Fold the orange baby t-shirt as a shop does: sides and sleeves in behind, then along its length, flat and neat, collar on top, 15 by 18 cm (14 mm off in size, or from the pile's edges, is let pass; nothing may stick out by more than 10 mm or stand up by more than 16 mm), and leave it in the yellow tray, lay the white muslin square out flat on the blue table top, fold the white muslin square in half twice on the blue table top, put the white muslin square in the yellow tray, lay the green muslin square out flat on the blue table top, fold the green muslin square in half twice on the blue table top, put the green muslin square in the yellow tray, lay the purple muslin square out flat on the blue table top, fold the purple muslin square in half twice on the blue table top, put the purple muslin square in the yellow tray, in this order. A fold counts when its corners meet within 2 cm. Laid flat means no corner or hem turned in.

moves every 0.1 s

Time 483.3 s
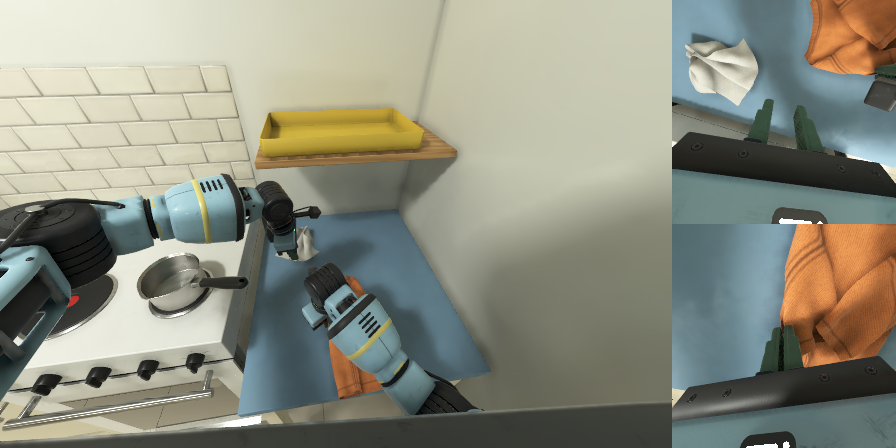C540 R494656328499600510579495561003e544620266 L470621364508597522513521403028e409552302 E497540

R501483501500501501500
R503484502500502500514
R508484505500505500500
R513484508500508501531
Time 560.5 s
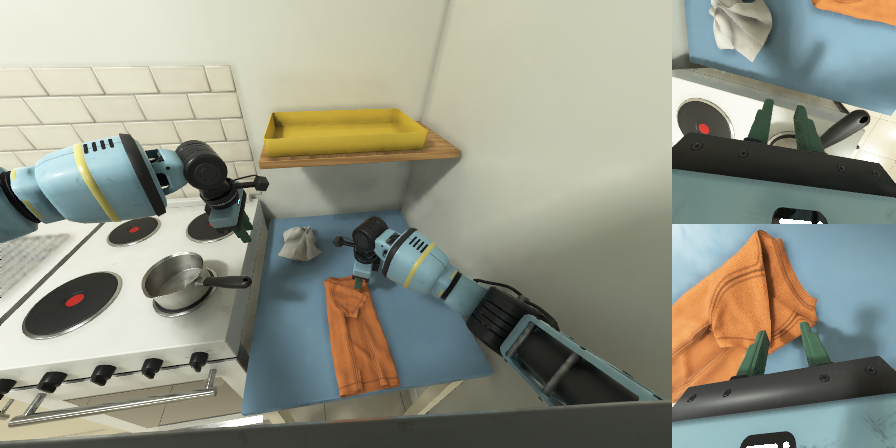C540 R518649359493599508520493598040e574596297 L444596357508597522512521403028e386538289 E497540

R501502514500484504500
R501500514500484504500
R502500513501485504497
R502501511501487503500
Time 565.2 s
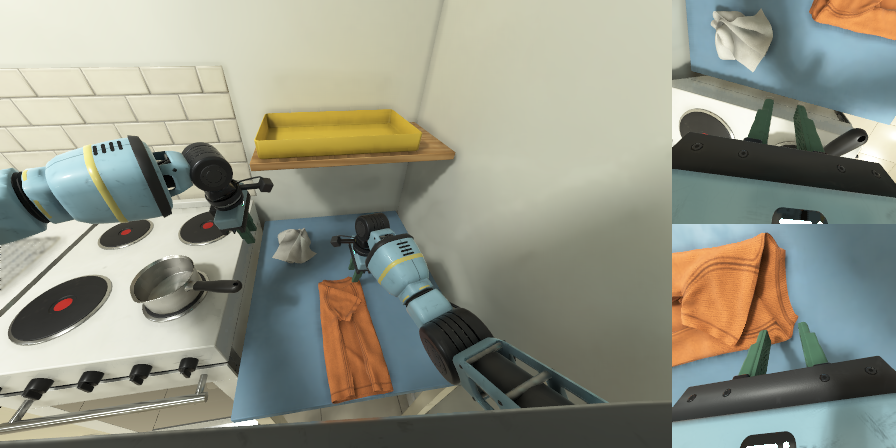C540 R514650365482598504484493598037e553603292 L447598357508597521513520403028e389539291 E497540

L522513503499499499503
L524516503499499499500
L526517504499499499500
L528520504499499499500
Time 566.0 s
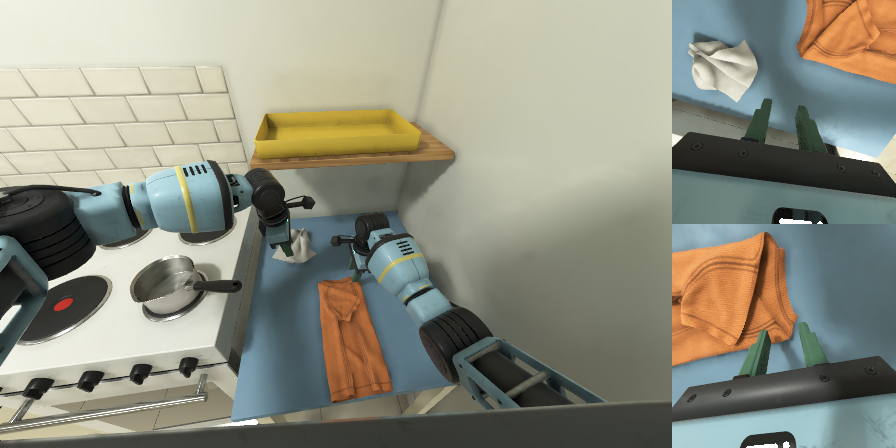C540 R514650366482598504484493598037e553603292 L468613361509598517516516403032e407547302 E497540

L524527503498499500500
R500500500 L522528503498500500500
R500501500 L521529502498500499500
R500502501499500500500 L520530501498500499500
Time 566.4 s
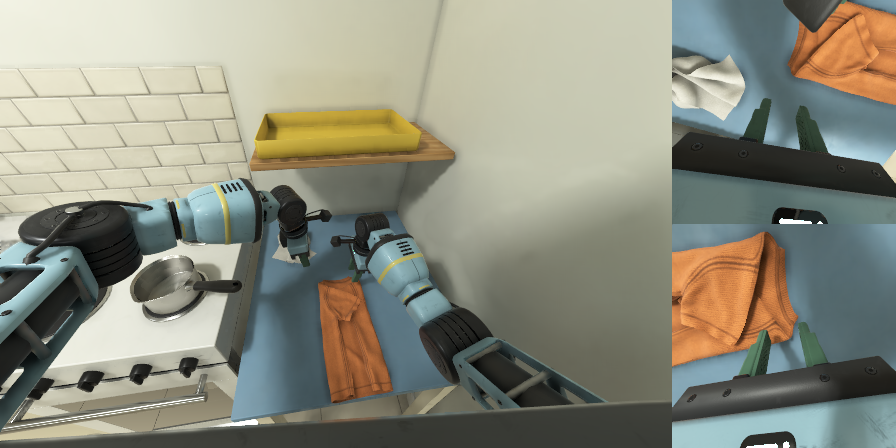C540 R514650366482598504484493598037e553603292 L479627362510599513517511402034e417555305 E497540

R500502501 L518529502498500499500e524516504
R500501501499500500500 L516528502498500500500
R500503500 L514527501498500500503
R500502500499499500500 L513525500498500499500
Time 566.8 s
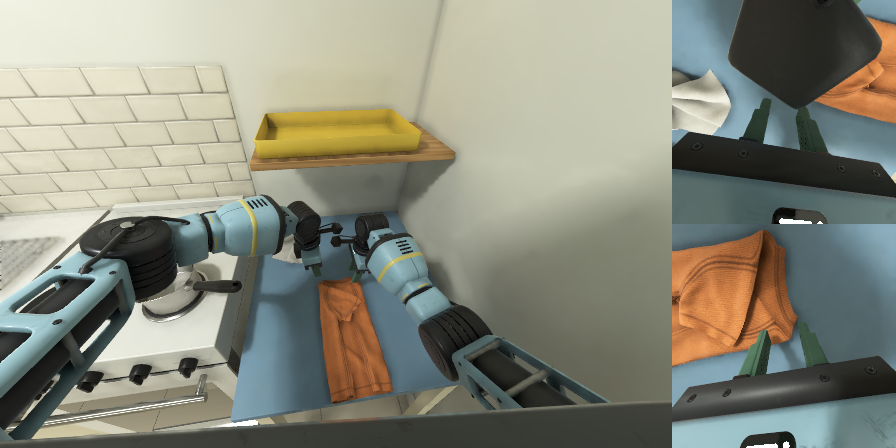C540 R514651366482598503484494599037e553602293 L486639362511599510517508402035e428563306 E497540

R500502500 L510523501498500499500
R500502501499500500500 L508522501498500500500
R500502501 L506520500
R500501500499500500500 L505517500499500500500
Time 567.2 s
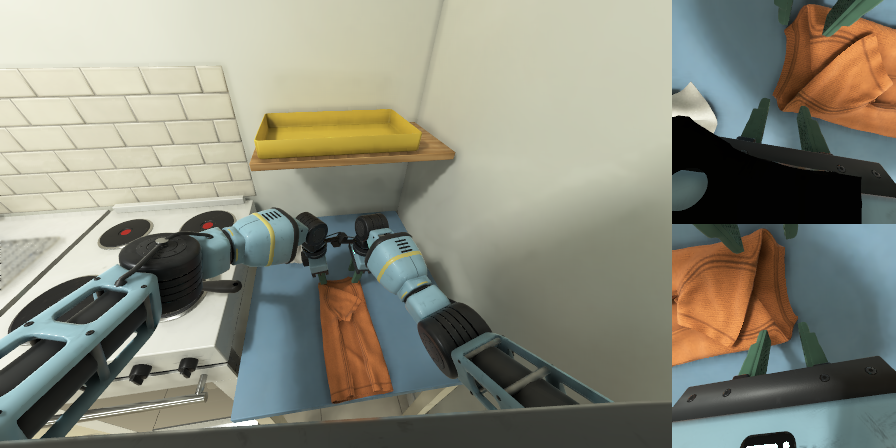C540 R514652366482598501483496599037e552601293 L490648363511599507517505402037e435570305 E497540

R500501500 L503513500
L502507500
L500503500500500500500
L500500500
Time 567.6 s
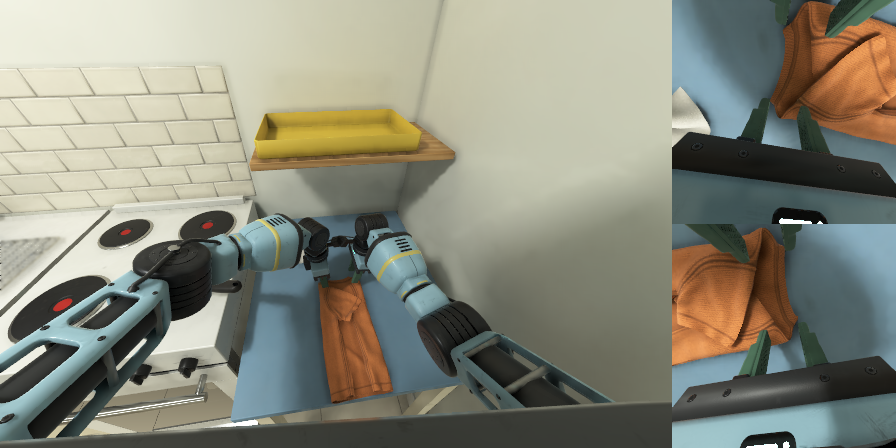C540 R514652366482598501483496599037e552600294 L491652363511599506517504402037e438572304 E497540

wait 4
L500500501
hold
hold
hold
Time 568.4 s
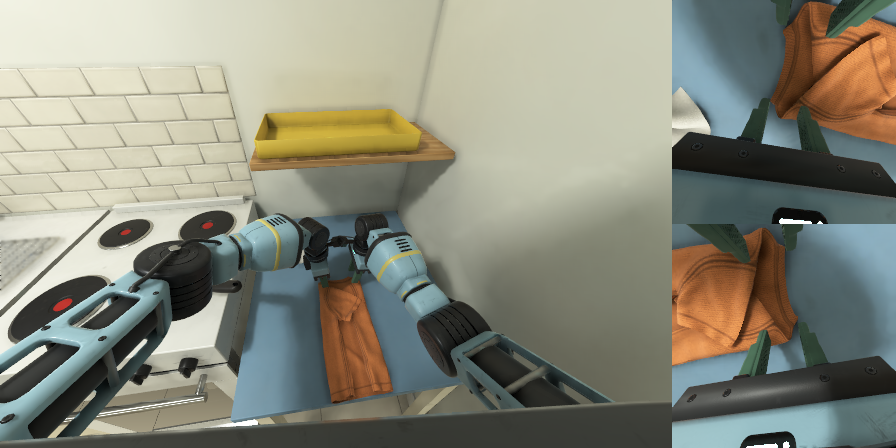C540 R514652366482598501483496599037e552601294 L491652363511599506517504402037e438572304 E497540

R500501501499500499500 L499500501499501500500
R500502502499501499503 L498501502499501500503
R500503503499502500500 L498503503498502500500
R501505503498502500500 L497505503498502499500
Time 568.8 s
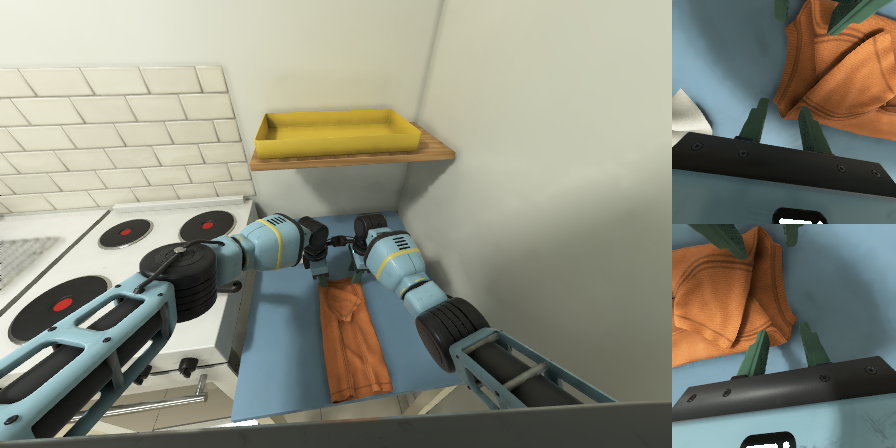C540 R515653367482598499485498599040e551599295 L490653364512599503515502401040e440573304 E497540

R502506502498502500500 L498506503498501499500
R501506502 L498507502499501500500
R500507501 L499508501
R500507501 L499508501
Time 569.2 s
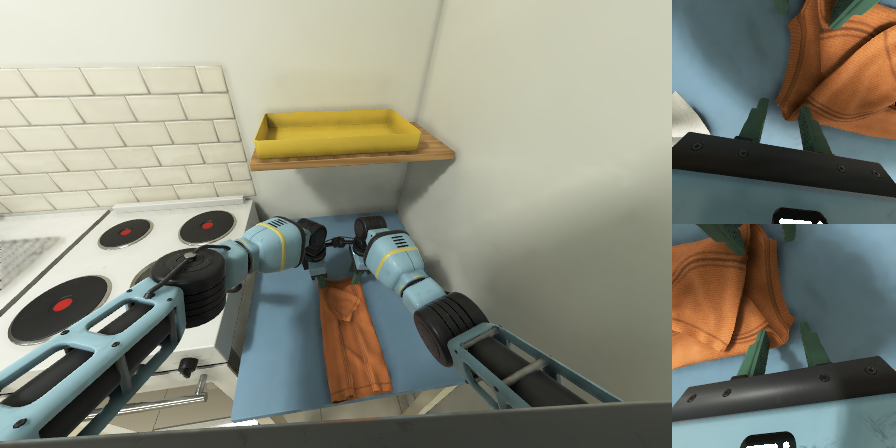C540 R515656368482598498486500599040e550597296 L489656365512599502513500401040e443575303 E497540

R500507500 L500507500
R500506500 L500506500
hold
hold
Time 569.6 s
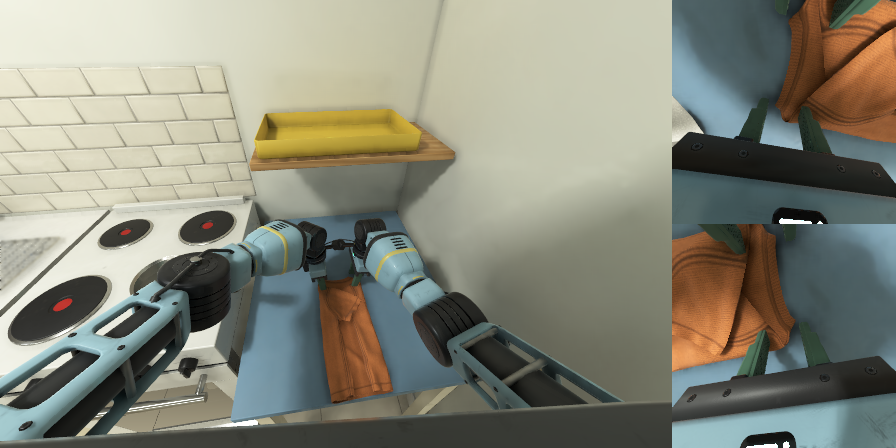C540 R515658368482598498486500599040e550597296 L489658365512599502513500401040e445577302 E497540

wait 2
R500501500 L500501500
R500503500 L500503500
R500504500 L500504500
R500504500 L500505500
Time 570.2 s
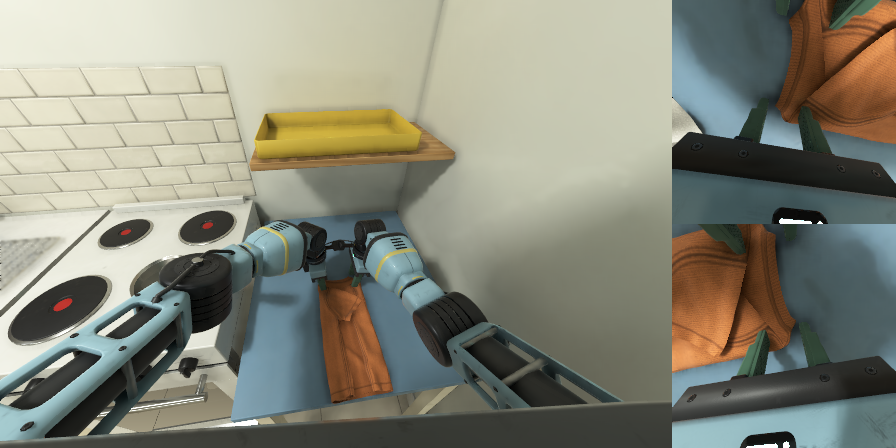C540 R515659368482598498486499599040e550597296 L489659365512599502514500401040e446577302 E497540

R500504500 L500506500
R500505500 L500506499
hold
L500506500
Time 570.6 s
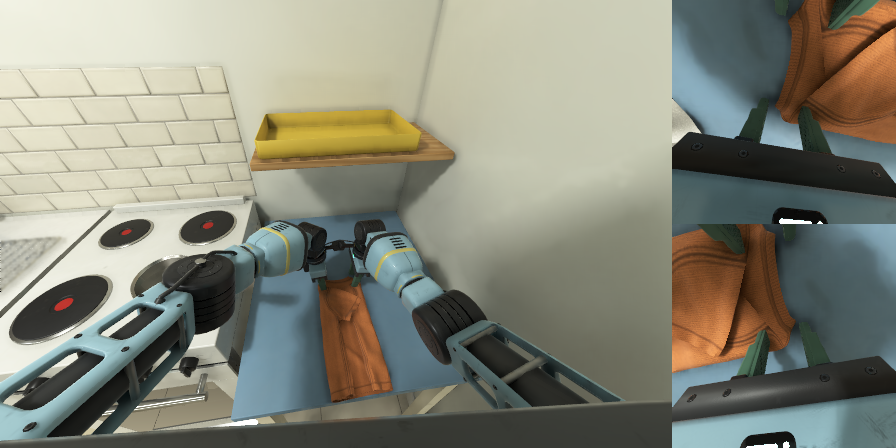C540 R515659368483598498486500599040e549596297 L489659365512599502513500401040e447578302 E497540

hold
hold
R500505499500500500494 L500506499500500500495
R500505498500500500488 L500506497500500500489
